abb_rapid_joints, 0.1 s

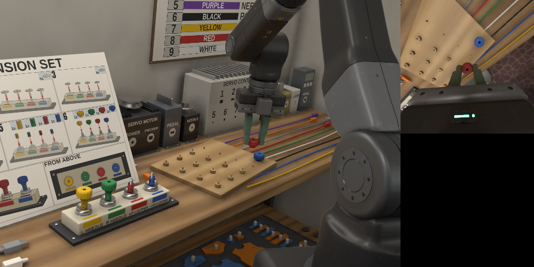R joints -5 44 87 0 49 11, 569 -18 89, 0 0 -100, -10 -99 0, 27. Torso joints 462. Base. Camera -448 431 492, 90 -28 -34, -25 -96 11
MoveAbsJ [-5.4,44.0,86.7,0.0,49.1,11.2], vmax, fine, tool0;
g_MoveTo 26.6;
Set_torso [462.2];
Set_base [0.0,0.0,0.0];

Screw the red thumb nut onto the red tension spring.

MoveAbsJ [-9.3,40.4,89.2,0.1,50.4,11.6], vmax, fine, tool0;
g_MoveTo 12.7;
Set_base [0.1,-0.1,0.0];
